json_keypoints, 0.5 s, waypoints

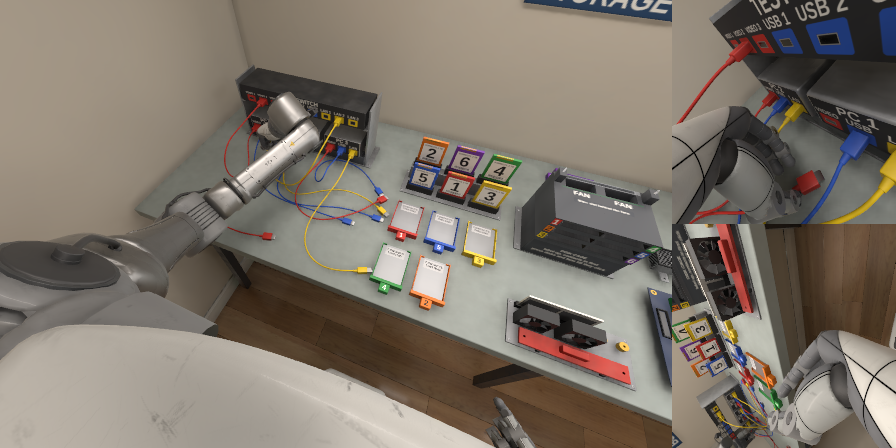R 230 -224 89, 62 71 32, 49 -4 -87, 9, tips 16 33 135, 16 68 135, 7 47 80, -11 44 71. L 696 454 36, 4 -2 -100, -35 -94 0, 26, tips 15 -30 134, 26 -72 135, 7 -71 135, -11 -44 71. Base. Head 22 55. Camera 119 28 637, 53 22 -82, 38 -93 0
{"right": {"points": [155.0, -309.6, 51.4, 223.0, -223.3, 101.7, 236.9, -224.4, 76.7], "thumb": [15.6, 32.6, 134.5], "index": [16.4, 68.2, 135.3], "middle": [7.2, 46.7, 80.1], "ring": [-10.7, 43.8, 70.9]}, "left": {"points": [691.3, 456.7, 155.5, 687.7, 433.0, 35.7, 703.8, 475.9, 35.5], "thumb": [15.1, -29.5, 134.2], "index": [25.8, -71.6, 135.3], "middle": [6.8, -71.3, 135.0], "ring": [-10.8, -43.8, 71.3]}, "base": [0.0, 0.0, 0.000], "head": [0.385, 0.959]}

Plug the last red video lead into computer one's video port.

{"right": {"points": [154.9, -309.6, 51.5, 222.8, -223.2, 101.8, 236.7, -224.4, 76.8], "thumb": [15.4, 32.4, 133.9], "index": [16.4, 68.0, 135.3], "middle": [7.1, 46.8, 80.2], "ring": [-10.7, 43.9, 70.6]}, "left": {"points": [693.8, 446.7, 136.3, 690.3, 428.9, 15.4, 706.8, 472.6, 17.5], "thumb": [14.6, -29.3, 134.5], "index": [25.3, -72.5, 135.4], "middle": [6.8, -72.8, 135.1], "ring": [-11.0, -43.3, 71.6]}, "base": [-0.1, 0.0, 0.000]}
